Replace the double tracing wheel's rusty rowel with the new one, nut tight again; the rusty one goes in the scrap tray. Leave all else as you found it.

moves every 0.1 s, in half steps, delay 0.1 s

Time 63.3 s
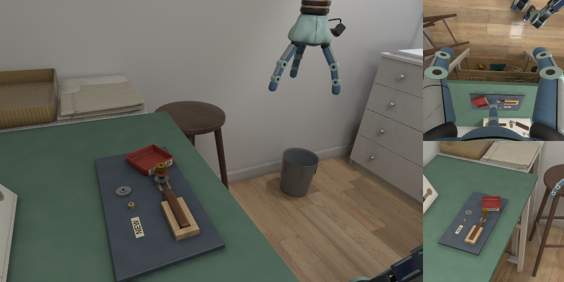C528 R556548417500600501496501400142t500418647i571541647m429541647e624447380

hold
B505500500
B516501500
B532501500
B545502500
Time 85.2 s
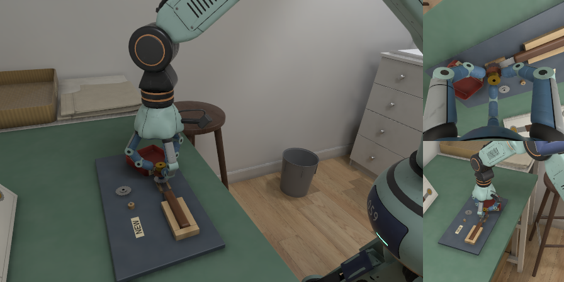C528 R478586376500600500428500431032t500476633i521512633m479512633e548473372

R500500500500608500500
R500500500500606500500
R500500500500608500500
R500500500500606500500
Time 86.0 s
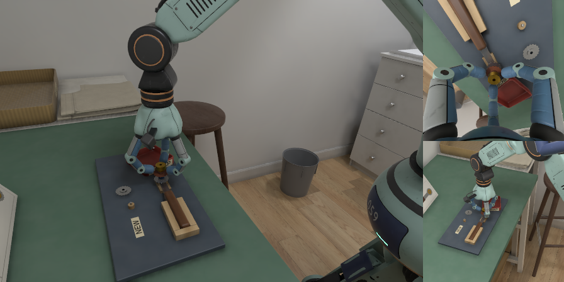C528 R478586376500600500434500575032t500476633i521512633m479512633e548473372

R500500500500604500500
R500500500500604500500
R500500500500606500500
R500500500500606500500
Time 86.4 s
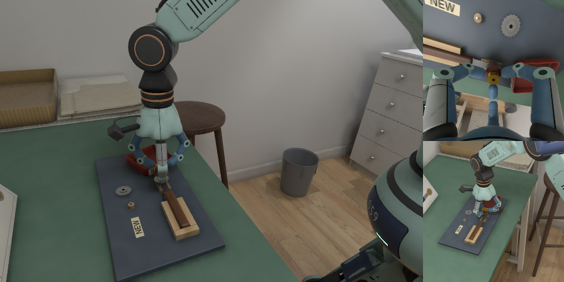C528 R478586376500600500508500600032t500476633i521512633m479512633e548473372

R500500500500606500500
R500500500500606500500
R500500500499604498500
R500500500499598498500
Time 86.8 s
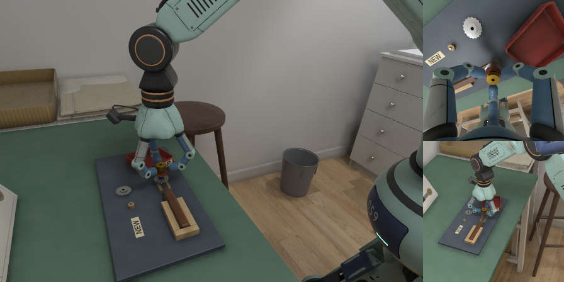C528 R478586376500600500577500564032t500476633i521512633m479512633e548473372

R500500500500562500500
R500500500500522500500
hold
Rt500505500i495498500m505498500
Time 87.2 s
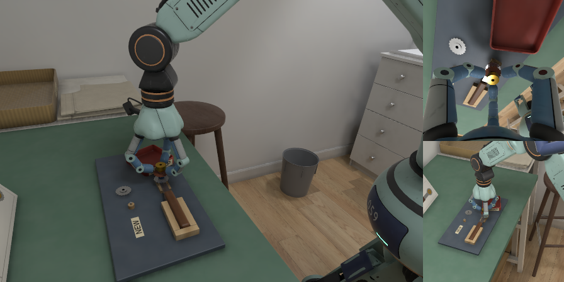C528 R478586376500600500592500540032t500476633i521512633m479512633e548473372

hold
Rt500505500i495498500m505498500
Rt500504500i496497500m505497500
Rt500503500i496497500
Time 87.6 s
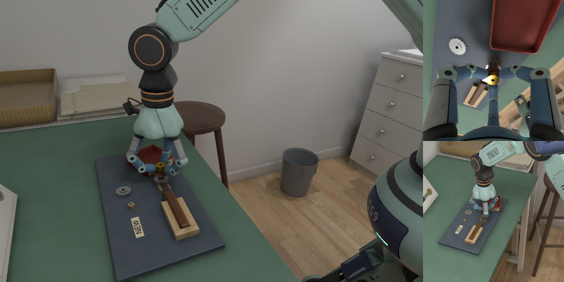C528 R478586376500600500592500540022t500481633i516510633m484510633e548473372

Rt500503500i497498500m503498500
Rt500500499i498499498m502499498
Rt500502497i496498496m504498496
R500502500500492500500
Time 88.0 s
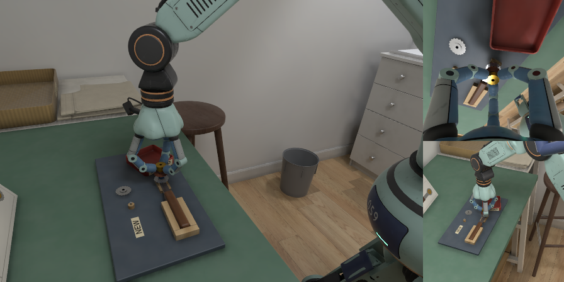C528 R478586376500600500591500541017t500482632i514508632m486508632e548473372

R500500500500456500500t500502498
R500500500501416502500t500502499i497498498m503498498
R500500500501398502500
R500500500500392500500
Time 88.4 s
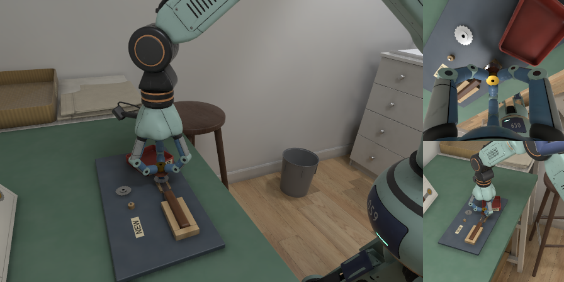C528 R478586376500600500559500581017t500482632i514508632m486508632e548473372

R499500498500394500500
R500500500500392500500
R502498499500392500500
R502500499501392502500
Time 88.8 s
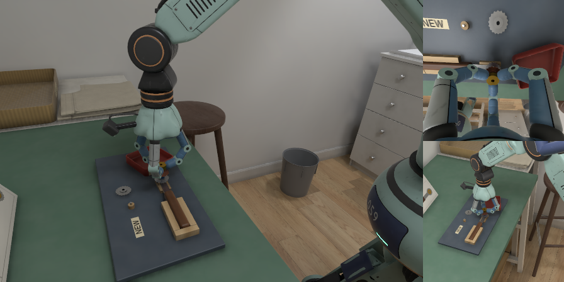C528 R478586376500600500482500598017t500482632i514508632m486508632e548473372

R500500500501396502500
R500500500500394500500
R499500498500394500500
R500500500500392500500
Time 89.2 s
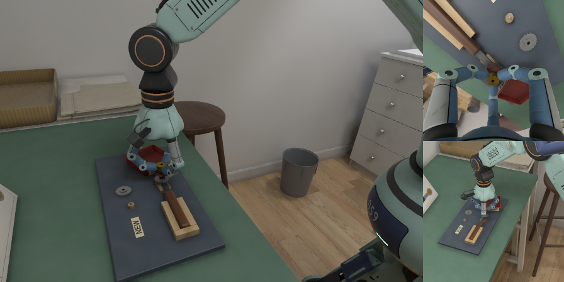C528 R478586376500600500412500548017t500482632i514508632m486508632e548473372

R500500500500394500500
R500500500500392500500
R500500500500392500500
R500500500500394500500
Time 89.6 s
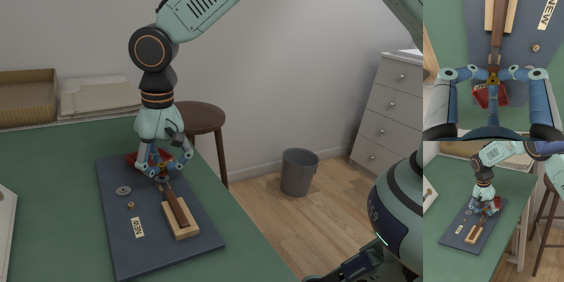C528 R478586376500600500402500480017t500482632i514508632m486508632e548473372

R500500500500392500500
R500500500500392500500
R500500500500392500500
R500500500500394500500
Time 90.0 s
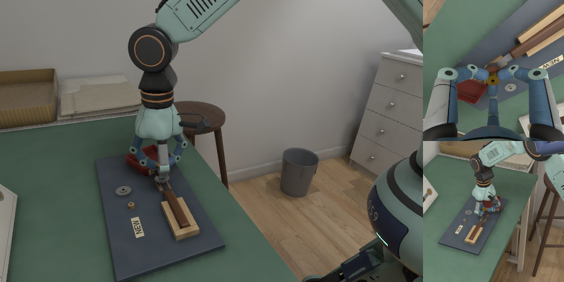C528 R478586376500600500447500415017t500482632i514508632m486508632e548473372

R500500500501394502500
R500500500501394502500i498497498
R500500500500394500500
R498500501500394500500
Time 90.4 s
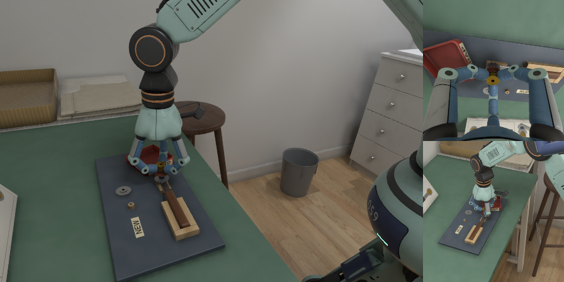C528 R478586376500600500524500403017t500482632i514508632m486508632e548473372

R498500501500394500500
R500500500500394500500
R500500500500394500500
R500500500500398500500
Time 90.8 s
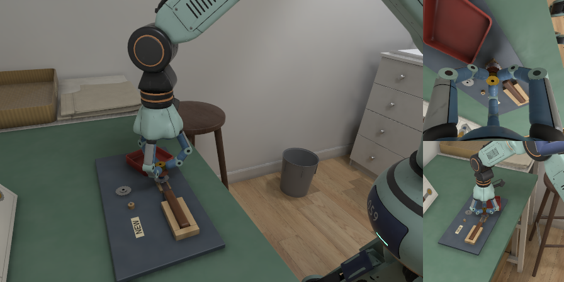C528 R478586376500600500590500457017t500482632i514507631m486508632e547474372

R500500500500436500500
R500500500500478500500
hold
hold
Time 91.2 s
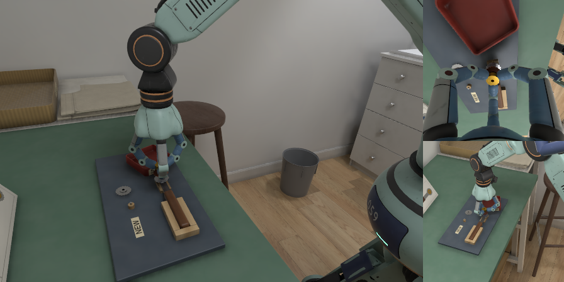C528 R478586376500600500597500475017t500482632i514507631m486508632e547474372

R502498499t500501499i499499499m502499499
R502498499500506500500t500500501i499500500m501500500
R500498500500542500500t500498500i502501500m498501500
R500498500500584500500t500496500i504502500m496502500
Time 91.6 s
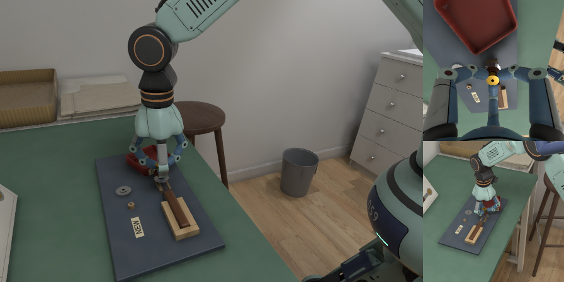C528 R478586376500600500589500455020t500481632i515508632m485509632e548473372

R500500500500602500500t500494500i505503500m494503500
R500500500500604500500t500496500i505503500m495503500
R498500501500604500500
R498500501500604500500i501502500
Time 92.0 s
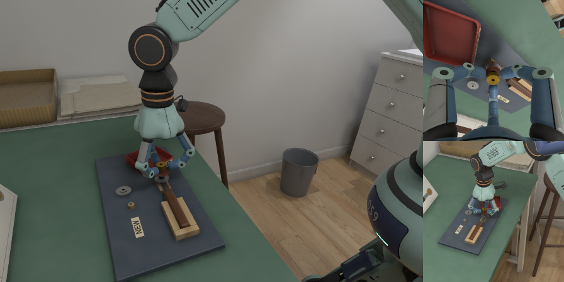C528 R478586376500600500541500409031t500476632i520511632m480511632e548473372

R500500500500604500500i500501501
R500500500499604498500
R500500500499606498500
R500500500500604500500
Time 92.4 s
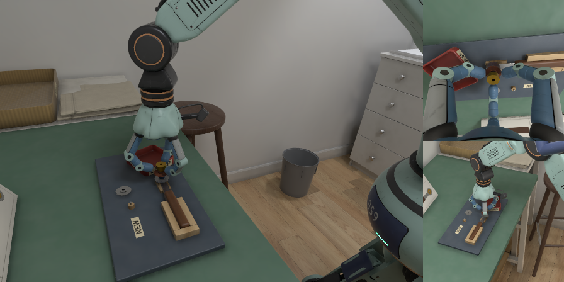C528 R478586376500600500463500407032t500476632i520512633m479512632e548473372

R500500500500602500500t500500501
R500500500500604500500
R500500500500602500500
R500500500500602500500
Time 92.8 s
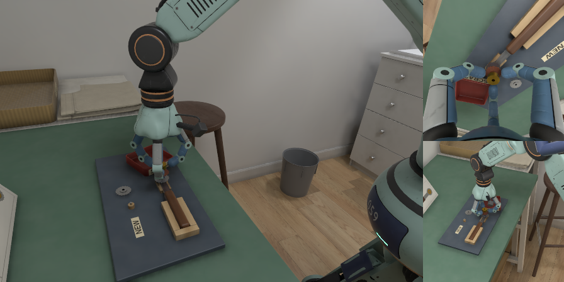C528 R478586376500600500409500459032t500476633i520512633m479512632e548473372

R500500500499606498500
R500500500499604498500
R500500500500604500500
R500500500500604500500
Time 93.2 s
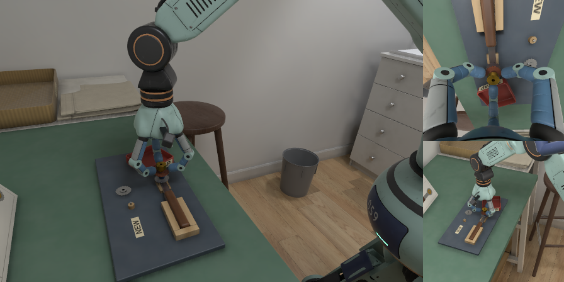C528 R478586376500600500406500535032t500476633i520512633m479512632e548473372

R500500500500604500500
R500500500500606500500
R500500500500604500500
R500500500500602500500
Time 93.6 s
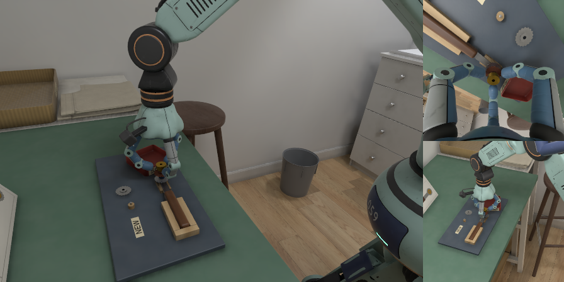C528 R478586376500600500459500591032t500476633i520512633m479512632e548473372

R500500500500604500500
R500500500500602500500
R500500500500604500500
R500500500500596500500
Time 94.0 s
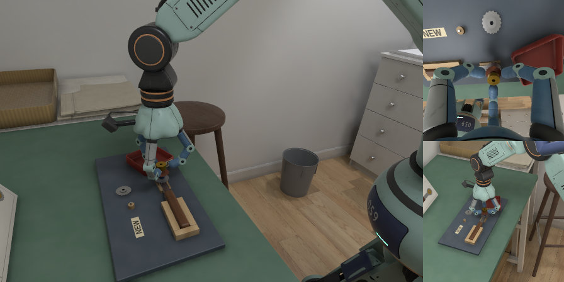C528 R478586376500600500536500593032t500476633i520512633m479512632e548473372

R500500500500560500500
hold
hold
Rt500505500i496497500m505498501
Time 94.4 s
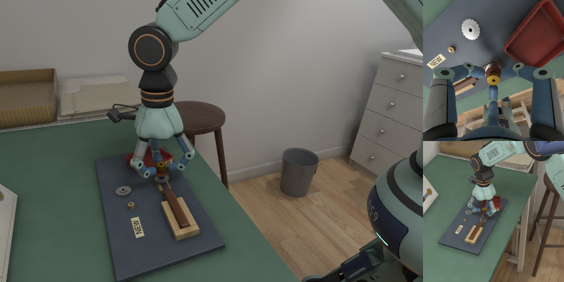C528 R478586376500600500559500580032t500476633i520512633m479512632e548473372

Rm508495501
Rt500505500i496497500m504498500
Rt500504500i495498500m505497500
Rt500503500i496498500
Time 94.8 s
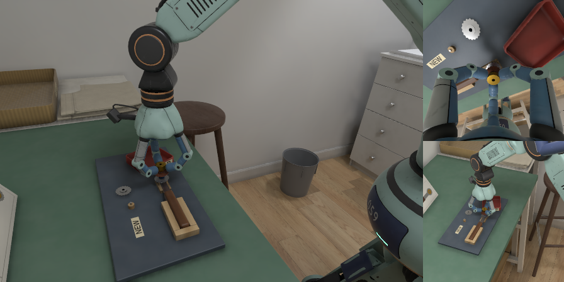C528 R478586376500600500559500581019t500482633i515509633m485508633e548473372

Rt500501500i499500500m501500500
Rt500501498i497499498m503498497
R500502500i496498497m504498496
R500502500500494500500t500503498i495497497m506497497
R500500500500458500500
